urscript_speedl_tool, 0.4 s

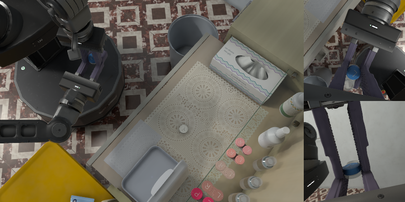R -166 765 423, 37 0 93, 93 0 -37, 28. L -178 738 389, 0 100 0, -98 0 22, 29. Camera 961, 0 94 33, 100 0 0

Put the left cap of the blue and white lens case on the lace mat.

speedl(in_tool([0.000, 0.000, 0.000, 0.00, 0.00, 0.00]), a=5) # right
rq_move(255) # right
speedl(in_tool([-0.002, -0.013, -0.009, 0.01, 0.00, -1.58]), a=5) # left
rq_move(254) # left
